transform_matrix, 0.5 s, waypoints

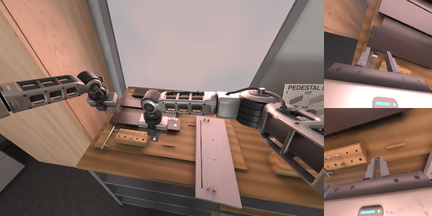R 449 -8 79, 0 0 -100, -26 -96 0, 12. L 596 192 132, 34 -5 -94, -13 -99 0, 44. Base. Camera 123 -8 543, 75 -8 -66, -10 -99 0
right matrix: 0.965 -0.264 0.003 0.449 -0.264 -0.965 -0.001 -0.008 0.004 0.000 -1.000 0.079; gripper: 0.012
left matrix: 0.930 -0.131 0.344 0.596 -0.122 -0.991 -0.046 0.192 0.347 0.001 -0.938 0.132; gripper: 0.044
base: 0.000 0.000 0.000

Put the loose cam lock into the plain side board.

right matrix: 0.963 -0.269 0.001 0.449 -0.269 -0.963 -0.001 -0.008 0.001 0.000 -1.000 0.081; gripper: 0.000
left matrix: 0.932 -0.114 0.344 0.596 -0.107 -0.993 -0.040 0.192 0.347 0.000 -0.938 0.132
base: 0.000 0.000 -0.017
